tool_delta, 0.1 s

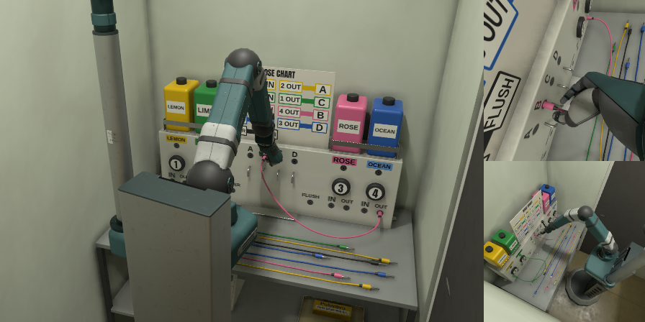R 99 802 1623, -35 58 73, 73 66 -18, 10, tips 15 29 124, 16 65 125, 7 43 74. Base. Camera 1072, 0 45 89, 100 -1 0

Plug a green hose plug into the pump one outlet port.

R475478483503496487495t500504500i500495500m500500500
